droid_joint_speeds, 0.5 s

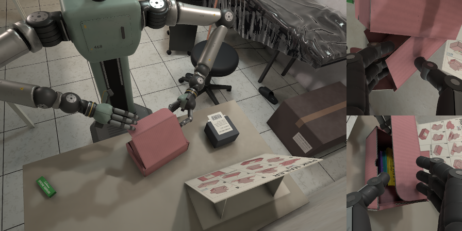R joints 88 62 -101 132 -16 -7 116, 492 -18 181, 37 82 -43, 64 11 76, 40, tips 0 -32 146, 23 26 147, 0 26 146, -23 26 146. L joints 76 80 -121 125 25 6 -22, 514 176 118, 66 -74 -15, 73 67 -10, 31, tips 0 25 145, 23 -23 147, 0 -24 147, -23 -32 147. Torso joints 656. Base. Camera 970 -94 898, -51 28 -81, 39 92 7

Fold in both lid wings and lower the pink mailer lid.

[0.00, 0.00, 0.00, 0.00, 0.00, 0.00, 0.00, 0.71, 0.000, 0.010, -0.002, 0.000, 0.000, 0.000, 0.000, 0.000, 0.000, 0.000, 0.000, 0.000, 0.45, 0.04, 0.32, 0.16, -1.08, -0.40, 0.86, 0.63, 0.000, 0.008, 0.000, 0.000, -0.008, 0.000, 0.000, -0.008, 0.000, 0.000, 0.010, 0.000, 0.000, 0.000, 0.000, 0.000]
